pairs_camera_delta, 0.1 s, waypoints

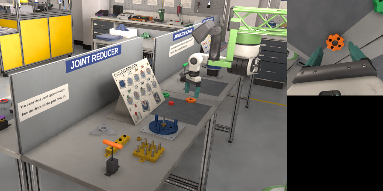R 312 -14 1898, -4 93 36, -54 -33 78, 82. Base. Camera 1570, 4 -93 -36

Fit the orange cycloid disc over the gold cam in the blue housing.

position x=-3 y=+34 z=+14 | base forward=+0 left=+0 turn_left=+0.0
